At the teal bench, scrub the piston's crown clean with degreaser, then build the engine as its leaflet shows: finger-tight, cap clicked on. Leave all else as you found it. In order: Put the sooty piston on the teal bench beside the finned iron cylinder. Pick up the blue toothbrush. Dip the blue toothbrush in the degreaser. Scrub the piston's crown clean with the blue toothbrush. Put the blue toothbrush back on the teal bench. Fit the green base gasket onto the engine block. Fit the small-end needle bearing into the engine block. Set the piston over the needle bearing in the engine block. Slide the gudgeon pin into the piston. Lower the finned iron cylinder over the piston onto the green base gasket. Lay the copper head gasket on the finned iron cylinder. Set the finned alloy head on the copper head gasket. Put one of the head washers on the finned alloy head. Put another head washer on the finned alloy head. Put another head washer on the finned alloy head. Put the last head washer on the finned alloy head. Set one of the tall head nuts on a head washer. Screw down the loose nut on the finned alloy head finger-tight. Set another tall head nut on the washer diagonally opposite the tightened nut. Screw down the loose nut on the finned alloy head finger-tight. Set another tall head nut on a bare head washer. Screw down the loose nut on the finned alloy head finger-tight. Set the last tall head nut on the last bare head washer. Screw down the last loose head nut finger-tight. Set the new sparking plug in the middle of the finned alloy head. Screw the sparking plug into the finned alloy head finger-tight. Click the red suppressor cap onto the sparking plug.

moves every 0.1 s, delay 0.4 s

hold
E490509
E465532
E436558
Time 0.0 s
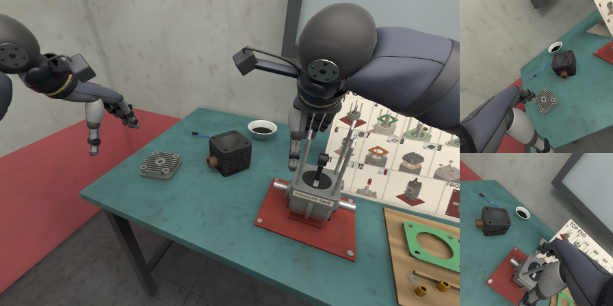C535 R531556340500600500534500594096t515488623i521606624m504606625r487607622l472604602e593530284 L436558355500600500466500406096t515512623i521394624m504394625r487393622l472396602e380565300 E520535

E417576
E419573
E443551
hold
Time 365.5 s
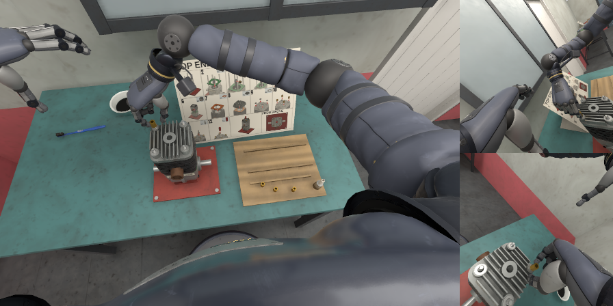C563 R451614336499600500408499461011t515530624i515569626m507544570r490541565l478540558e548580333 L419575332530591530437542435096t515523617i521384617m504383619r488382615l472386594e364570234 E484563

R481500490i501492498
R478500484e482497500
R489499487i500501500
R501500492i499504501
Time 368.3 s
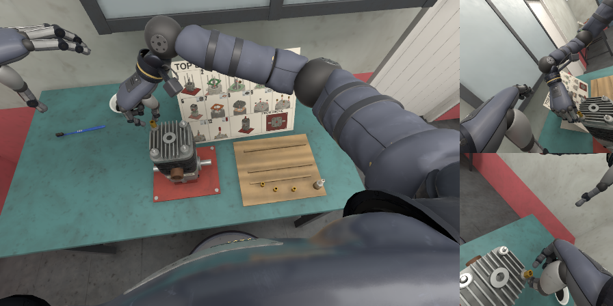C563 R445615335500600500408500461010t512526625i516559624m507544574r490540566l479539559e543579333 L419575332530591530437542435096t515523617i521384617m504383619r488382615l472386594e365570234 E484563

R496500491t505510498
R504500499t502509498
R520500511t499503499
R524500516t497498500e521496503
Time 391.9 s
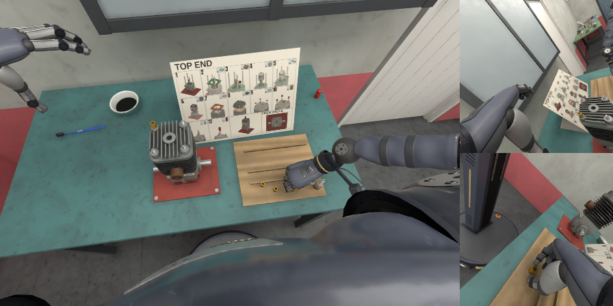C563 R553677310500600500404500472012t515527624i515566626m507543574r490541565l478539560e622573290 L419575332530591530437542435096t515523617i521384617m504383619r488382615l472386594e364570233 E484563

Rt500505500i500493500
hold
Rt500505500i501493500
Rt500505500i501493500
Rt500504500i501493500
Rt501502499i501496498
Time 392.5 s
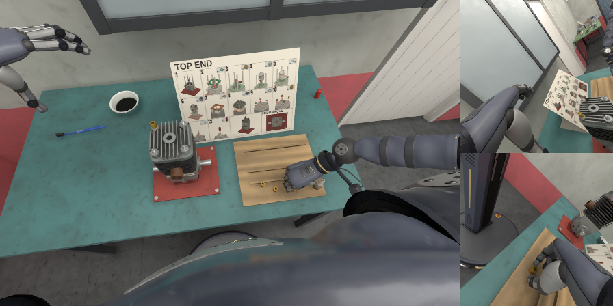C563 R553677310500600500404500472008t515530624i515563626m507543574r490541565l478539560e622573290 L419575332530591530437542435096t515523617i521384617m504383619r488382615l472386594e364570233 E484563

Rt501506498i501492497m500500498r500500498l501500498
Ri501494497m500500497r500500497
Rt500509498i501493498m500500497l501500497
Rt500508498m500500497r500500497
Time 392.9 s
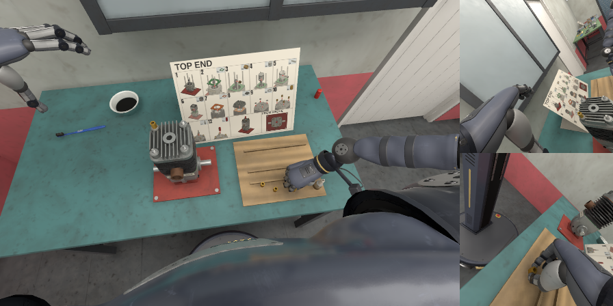C563 R553677310500600500404500472002t515533625i516558627m507543574r490541565l478539560e622573290 L419575332530591530437542435096t515523617i521384617m504383619r488382615l472386594e364570233 E484563

Rm500500497r500500497l500500498
hold
Rt501507498i501492497m500500497r500501498l500501498
hold
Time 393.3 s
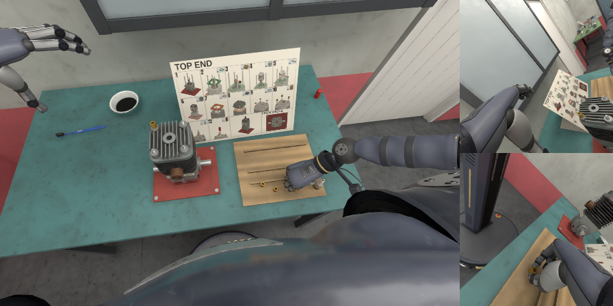C563 R553677310500600500404500472002t515533624i516557626m507543571r490541563l479539557e622573290 L419575332530591530437542435096t515523617i521384617m504383619r488382615l472386594e364570233 E484563

hold
R500497500
R500494500
R499490501
R498485502
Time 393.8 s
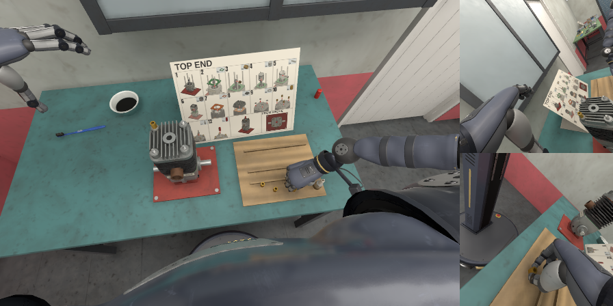C563 R553677310500600500404500472002t514533624i516557626m507544567r490541560l479540554e622573290 L419575332530591530437542435096t515523617i521384617m504383619r488382615l472386594e364570233 E484563

R493479507500499500500
R486473514500497500500
R478467523499496500500
R472463529499495500500
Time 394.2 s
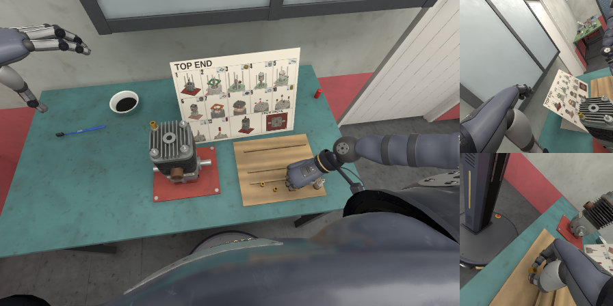C563 R553675310500600500404500472002t515533624i516557626m507544567r490541559l479540554e623572290 L419575332530591530437542435096t515523617i521384617m504383619r488382615l472386594e364570233 E484563

R469461532500495500500
R468460531500495500500
R465460528500495500500e481507526
R462461523500494500500
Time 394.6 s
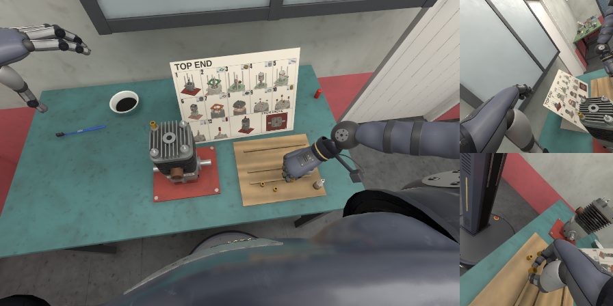C563 R547663316500600500405500468002t515533624i516557626m507544567r490541559l479540554e623569292 L419575332529591530437542435096t515523617i521384617m504383619r488382615l472386594e364570234 E484563

R458463516500494500500
R454463511500495500500
R452463507500495500500
R451464505500495500500
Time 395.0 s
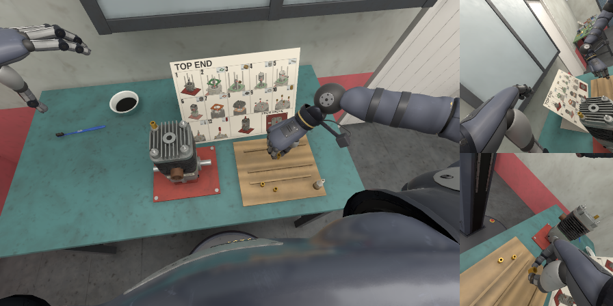C563 R533646329500600500408500461002t515533624i516557626m507544567r490541559l479540554e617573301 L419575332529591530437542435096t515523617i521384617m504383619r488382615l472386594e364570233 E484563

R451465502500495500500
R451467499500494500500e459497530
R452472491500494500500t502507498i501493498m500501499
R451476482500495500500
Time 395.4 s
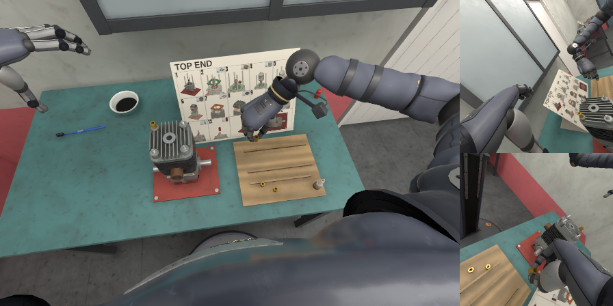C563 R514630334500600500411500453002t515533624i516557626m507544567r490541559l479540554e604576314 L419576332529591530437542435096t515523617i521384617m504383619r488382615l472386594e364570233 E484563

R451481473500495501500
R453485470500495501500
R460491472500495501500
R469497478500497500500
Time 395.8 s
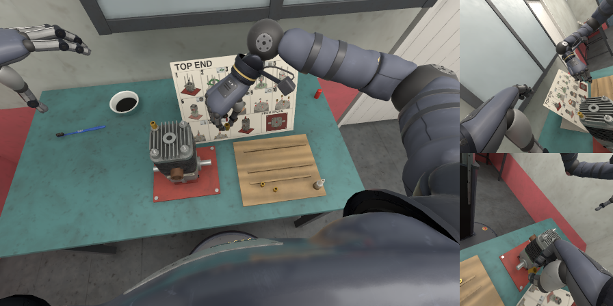C563 R493617333501600500416500446002t515533624i516557626m507544567r490541559l479540554e586576326 L419576332529591530437542435096t515523617i521384617m504383619r488382615l472386594e364570233 E484563

R483503488
R494507496500499501500
hold
hold
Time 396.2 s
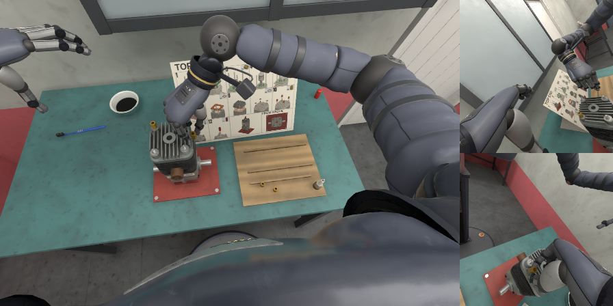C563 R474610322500600500420500440002t516533624i516557626m507545566r490541559l479540554e568577333 L419576332529591530437542435096t515523617i521384617m504383619r488382615l472386594e364570233 E484563

R501500500
hold
hold
hold
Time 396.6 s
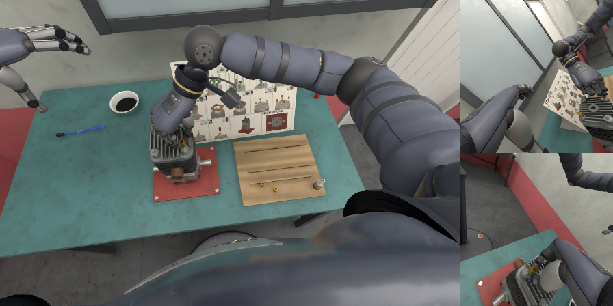C563 R469612319500600500421500438002t516533624i516557626m507545566r490541559l479540554e563579333 L419576332530591530437542435096t515523617i521384617m504383619r488382615l472386594e364570233 E484563

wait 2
R500501500
R500501500500500499500
R500502500
R500503500
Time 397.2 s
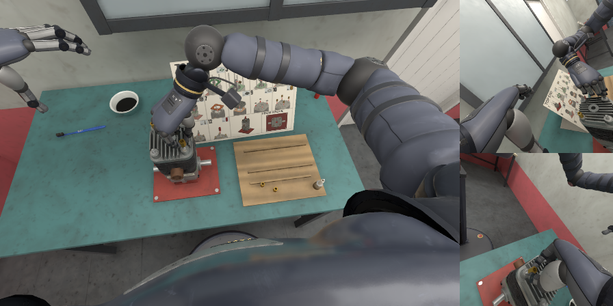C563 R469612319500600500421500438002t516533624i516557626m507545566r490541559l479540554e564579333 L419576332530591530437542435096t515523617i521384617m504383619r488382615l472386594e364570233 E484563

R500504499
R500503499
R500503500
R500504500
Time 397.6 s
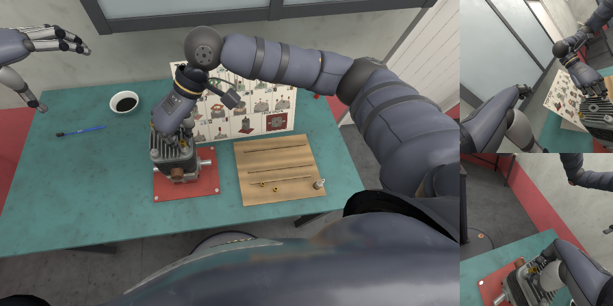C563 R469613319501600500421500438002t516533624i516557626m507545566r490541559l479540554e563579333 L419576332530591530437542435096t515523617i521384617m504383619r488382615l472386594e364570233 E484563

R500504500
Re501498501
R501501500
hold
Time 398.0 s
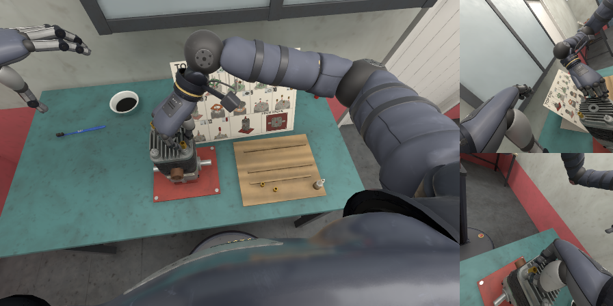C563 R469614319501600500421500438002t516533624i516557626m507545566r490541559l479540554e563579332 L419576332530591530437542435096t515523617i521384617m504383619r488382615l472386594e364570233 E484563

hold
Rt500505499i501494498
Rt500502500i500498500
Rt500499500i500501500
